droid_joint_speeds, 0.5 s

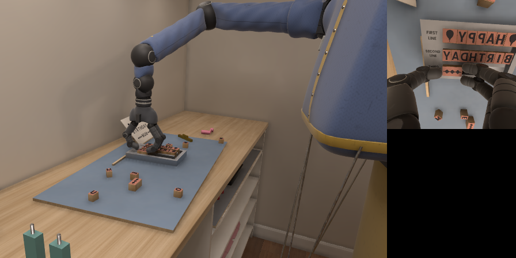R joints 95 32 -117 103 -65 -1 -16, 733 -154 47, 0 1 -100, -100 8 0, 38, tips 0 -30 159, 15 30 160, -15 30 160. Torso joints 801. Base. Camera 328 868 455, 19 -94 -28, -98 -21 5

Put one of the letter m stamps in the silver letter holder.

[0.01, 0.00, 0.01, 0.01, -0.01, 0.00, 0.01, 0.71, 0.000, -0.002, 0.000, 0.000, 0.004, 0.000, 0.000, 0.002, 0.000, 0.000, 0.000, 0.000, 0.000]
